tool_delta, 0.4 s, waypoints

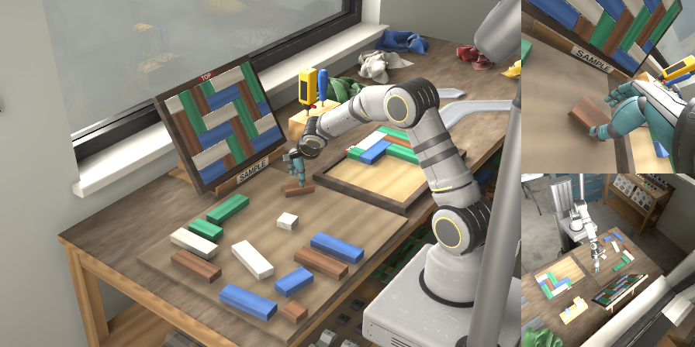R 68 904 1461, 0 100 0, -30 0 95, 52, tips 13 7 104, 18 72 105, 3 72 105. Base. Camera 959, -2 52 85, 100 3 0

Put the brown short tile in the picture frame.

R499499519500500500499t500500500i500500500m500500500 B500500500
